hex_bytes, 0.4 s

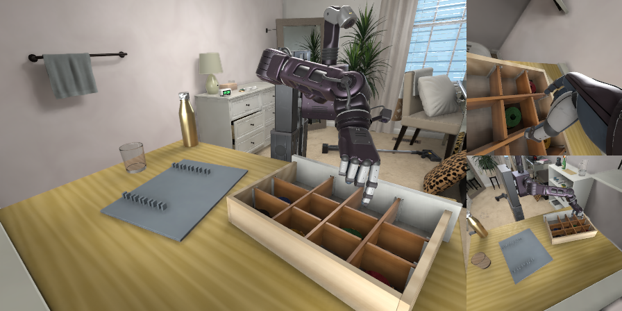R 224 252 395, -11 99 -4, -9 -5 -99, 47, tips 13 -1 104, 13 80 105, 5 36 59, -8 34 51, -18 34 47. Base. Camera 391, -3 39 92, 100 7 0

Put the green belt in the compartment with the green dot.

7F45AE57C5FB8EF9AB5CA8008008008008008008007FF80E8017FA82C800800800800800800
